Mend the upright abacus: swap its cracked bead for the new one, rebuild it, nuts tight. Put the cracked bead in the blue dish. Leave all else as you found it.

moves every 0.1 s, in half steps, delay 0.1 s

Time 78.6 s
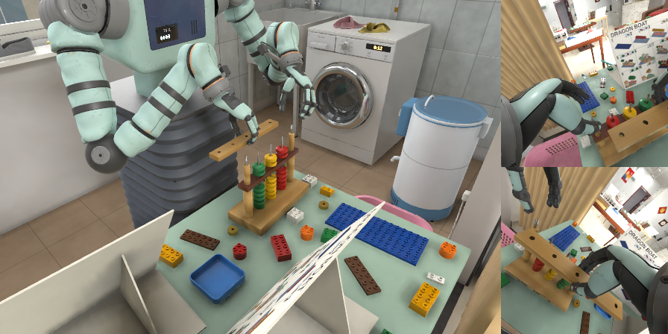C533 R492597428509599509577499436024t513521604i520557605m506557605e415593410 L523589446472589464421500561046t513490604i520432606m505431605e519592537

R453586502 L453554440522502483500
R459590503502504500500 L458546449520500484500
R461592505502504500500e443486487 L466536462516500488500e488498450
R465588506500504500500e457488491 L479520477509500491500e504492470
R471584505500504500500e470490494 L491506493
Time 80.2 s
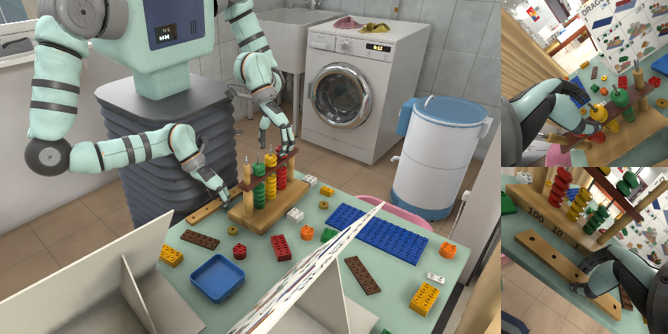C533 R475644429509599509573500431024t513520604i520557605m506557605e390589404 L511604430487598484421500562046t513490604i520432606m505431605e514593518

L502496502
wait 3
Rt502515496i499493498m500493498
Rt499500500i500499500m500499500
Rt500499500i500501500m500501500
Rt500499500i500502500m500502500 L500498502
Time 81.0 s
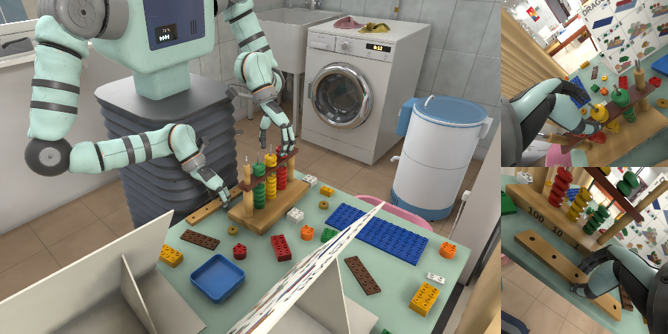C533 R475645429509599509573500431026t513518604i520557605m505557606e390589404 L512604430487598484421500562046t513490604i520432606m505431605e514593518

R498498502t500499500i500502500m500502500
Rt500498500i500503500m500503500
Rt500492499i500508500m500510500
Rt500492500i500509500m500513500
Rt500494500m500513500
Rt500498500m500509499
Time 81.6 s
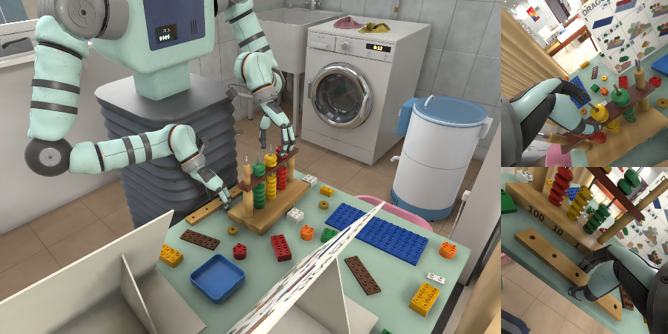C533 R474645429508599509572500431044t513511604i520567605m505568605e390589404 L512604430487598484421500562046t513490604i520432606m505431605e514593518

Rm500505500
Rm500499500
Rm500496500
Rm500495500
R500492502
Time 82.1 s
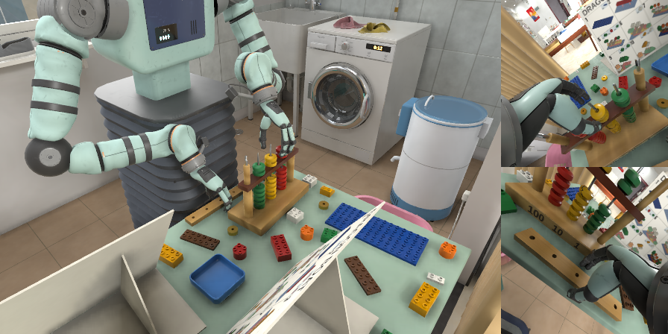C533 R475645429508599509572500431048t513510604i520569605m505571605e390589404 L512604430487598484421500562046t513490604i520432606m505431605e514593518

R500484502
R498470500
R498454496
R499450478502500496500
R500456454509498493500e484456448
